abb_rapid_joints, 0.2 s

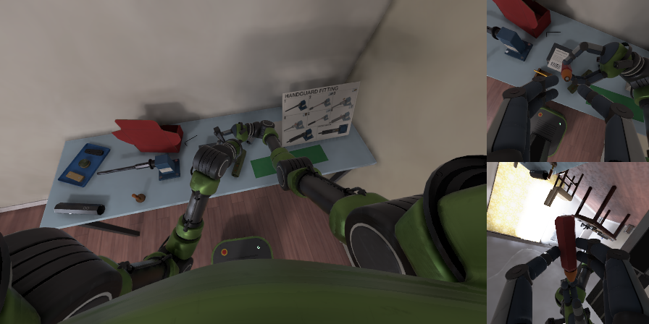R joints -4 33 36 104 -93 127, 541 37 272, -57 81 -15, -63 -55 -54, 19, tips 0 -18 145, 12 18 146, -12 18 146. L joints -35 -3 134 0 -78 134, 477 21 360, 55 18 -82, 37 -93 5, 28, tips 0 23 145, 12 -22 146, -12 -22 146. Torso joints 835. Base. Camera 96 -9 961, 47 -6 -88, -12 -99 0
T_ROB_R: MoveAbsJ [-4.1,33.0,36.3,103.6,-92.6,127.5], vmax, fine, tool0;
T_ROB_R: g_MoveTo 19.1;
T_ROB_R: Set_thumb [0.0,-18.4,144.5];
T_ROB_R: Set_index [11.5,17.8,145.8];
T_ROB_R: Set_middle [-11.5,17.8,145.9];
T_ROB_L: MoveAbsJ [-35.0,-2.8,134.3,0.1,-78.0,134.0], vmax, fine, tool0;
T_ROB_L: g_MoveTo 28.2;
T_ROB_L: Set_thumb [0.0,23.3,145.2];
T_ROB_L: Set_index [11.5,-22.0,146.4];
T_ROB_L: Set_middle [-11.5,-21.9,146.2];
Set_torso [834.6];
Set_base [0.0,0.0,0.0];

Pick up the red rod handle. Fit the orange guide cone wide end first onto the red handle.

T_ROB_R: MoveAbsJ [-4.1,32.9,36.8,103.6,-92.6,127.7], vmax, fine, tool0;
T_ROB_R: g_MoveTo 4.1;
T_ROB_R: Set_thumb [0.0,6.8,133.6];
T_ROB_R: Set_index [11.5,-8.2,133.2];
T_ROB_R: Set_middle [-11.5,-8.3,133.2];
T_ROB_L: MoveAbsJ [-34.9,-3.3,135.0,1.1,-78.6,132.6], vmax, fine, tool0;
T_ROB_L: g_MoveTo 26.3;
T_ROB_L: Set_thumb [0.0,20.9,144.6];
T_ROB_L: Set_index [11.5,-20.1,145.9];
T_ROB_L: Set_middle [-11.5,-20.4,145.7];
Set_base [0.1,0.1,0.0];
